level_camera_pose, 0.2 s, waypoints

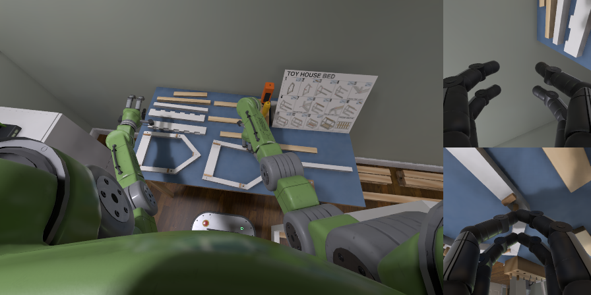R 160 791 386, 21 95 -25, 76 0 65, 0, tips 16 -4 145, 18 5 146, -18 6 147, -18 -5 147. L -382 650 543, -6 31 95, -18 93 -31, 45, tips 18 30 147, 18 -31 147, -18 -31 147, -18 30 147. Base. Camera 842, 0 90 44, 100 0 0
R540698346521595475576500565000t500500500i500500500m500500500r500500500 L405663386494531595482593469045t500500500i500500500m500500500r500500500 B500500500

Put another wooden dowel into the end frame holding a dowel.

R541696345522594474576500565001t501501500i500497499m500497499r500503499 L405663387494531595482593469045t500500499
